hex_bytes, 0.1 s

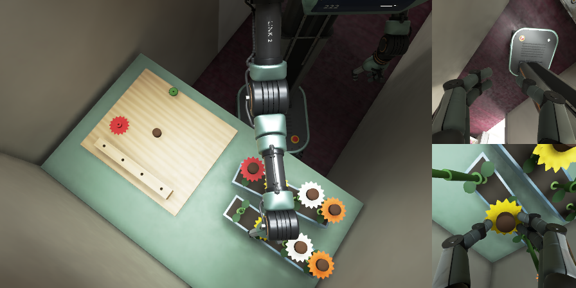R 161 985 -3, 2 100 -3, 94 -1 33, 41, tips 0 -28 145, 12 30 147, -12 29 147. L 606 1156 586, 3 100 0, -100 3 -3, 39, tips 0 29 145, 12 -28 147, -12 -28 147. Base. Camera 1168, 1 97 25, 100 -1 0

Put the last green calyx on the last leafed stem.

7FE80178D8008008009CD80080180D8008008008007EF80A800800800800800800AF7800800800800800800800800800800800800
